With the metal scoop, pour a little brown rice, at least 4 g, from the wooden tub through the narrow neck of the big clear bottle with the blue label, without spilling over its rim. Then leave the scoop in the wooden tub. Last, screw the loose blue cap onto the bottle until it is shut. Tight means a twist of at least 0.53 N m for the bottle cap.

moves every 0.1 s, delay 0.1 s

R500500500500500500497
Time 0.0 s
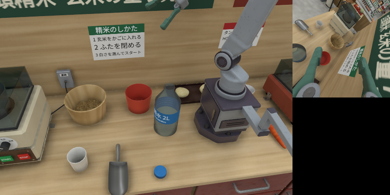C542 R510581455423561482452462579100

R497507493500497500500
R492519482500493499494
R488530472499490498500
R486535466499488497496
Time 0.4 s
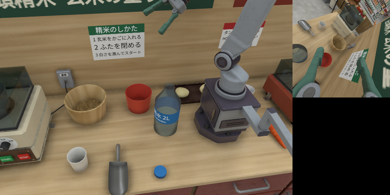C542 R507589448426562475444463574092

R485538464499486497500
R484539463499485498495
R484540463498486498500
R485540463498486497496
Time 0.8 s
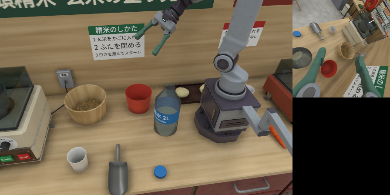C542 R500604434434564462430466563083

R485539463499486497500
R485539463499486498495
R485539463499486498500
R484539464499485497496
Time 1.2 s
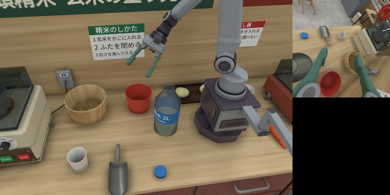C542 R492623416448566446416471546074

R484539464499485497500
R484539464498486498496
R484539464498486498500
R484539464499486498495
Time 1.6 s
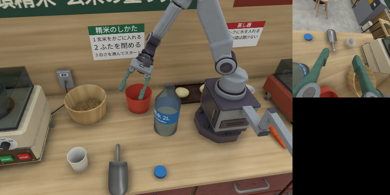C542 R485640400464567435407476527066

R484539464499486498500
R484539464498487498496
R484540465498487498500
R484541466499487498495
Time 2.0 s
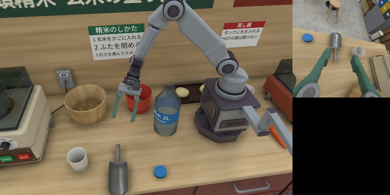C542 R479655387478567429403479510057

R486543470499488498500
R488546475499490499497
R492545483499494499500
R496539492499497500500
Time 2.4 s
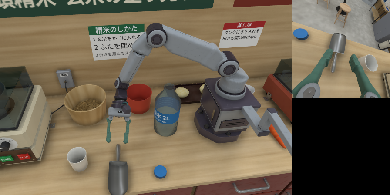C542 R473675374493566425402482493049

R498526498
hold
hold
hold
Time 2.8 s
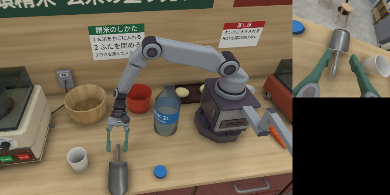C542 R472684373494566425402482492049

hold
hold
R500510498500500500496
R500519496500500500492
R501524495
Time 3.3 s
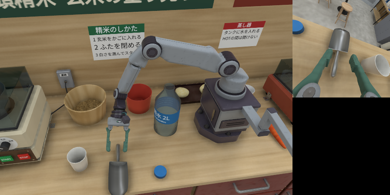C542 R472685373494566425402482492046

R501524494
R501520494
R500514495
R500507497
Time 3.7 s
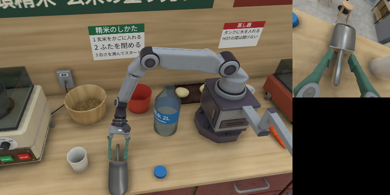C542 R472696370494566425402482492041

hold
R500501500
R500501500500500500460
hold
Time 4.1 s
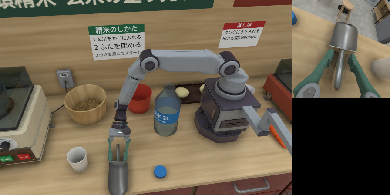C542 R473697370494566425402482492040

hold
hold
hold
hold
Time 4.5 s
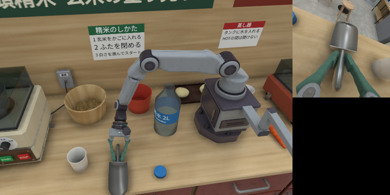C542 R473697370494566425402482492015

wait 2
R500489500
R500477500
R500465500
R500457501500500499500
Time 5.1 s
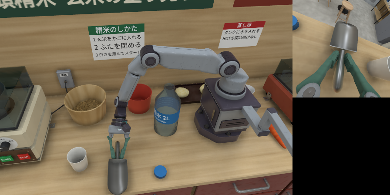C542 R473690370494566425402482492015

R498452505501502499500
R495452511502505498500
R492461520503509496500
R489472528505513494500
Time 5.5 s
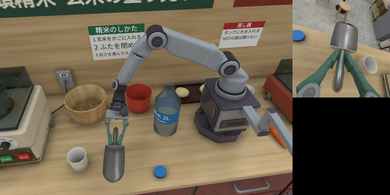C542 R471670373491568427401484497015

R488481533506515494500
R487486534506516494500
R487489534506516494500
R487489534506516494500
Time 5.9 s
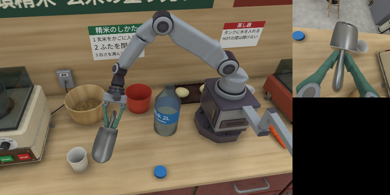C542 R466662390481576438403494522015

R487489534506516494500
R487489534506516493500
R487489534506516494500
R487489535506516494500
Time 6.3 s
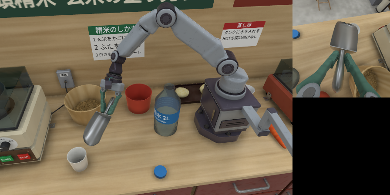C542 R461657403476582449409500542015

R487489534506516494500
R488489534507516494500
R488489534507516494500
R488489535506516494500
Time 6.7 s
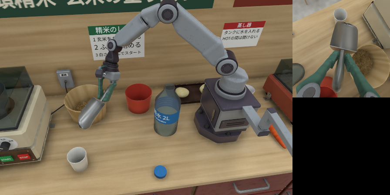C542 R456653418474589463422502562015

R488489535506516494500
R488489534506516494500
R488489534506516494500
R488489533506516494500
